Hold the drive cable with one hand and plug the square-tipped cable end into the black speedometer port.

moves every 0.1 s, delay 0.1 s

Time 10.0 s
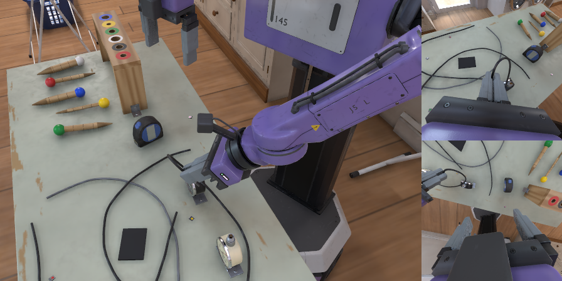C545 R478601412500600500425500566094e457536493 L486638366429568520527499596006e586545350

L503496522502480519500
L504496521502479519500
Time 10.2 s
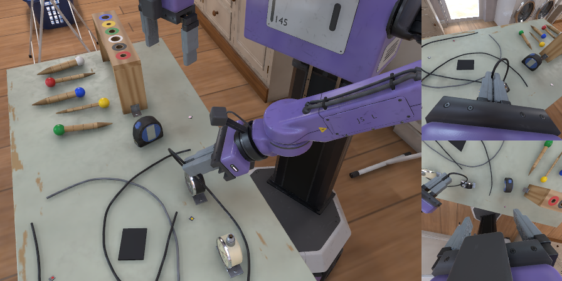C545 R478601412500600500425500566094e457536493 L486638370421559513516500599007e594555343

L503495521501480520500
L504495521500480520500
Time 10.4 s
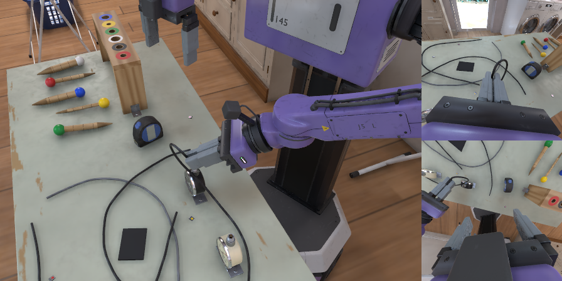C545 R478601412500600500425500566094e457536493 L487637374414551503504501600007e599567339

L504495522498480520500
L504495522496480520500
